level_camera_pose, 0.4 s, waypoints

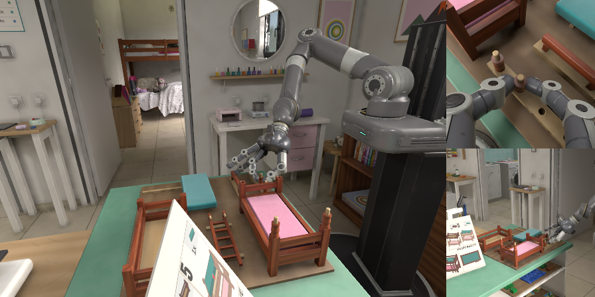R 122 381 719, -40 67 -63, -84 0 55, 10, tips 0 -18 175, 30 113 166, 0 15 177, -30 113 166. Base. Camera 438, -1 36 93, 100 2 0
R530595430460567437416500555010t500500500i500500500m500500500r500500500 B500500500

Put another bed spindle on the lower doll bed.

R531587428460567437416500553000t500511496i500487508m500482492r500489507
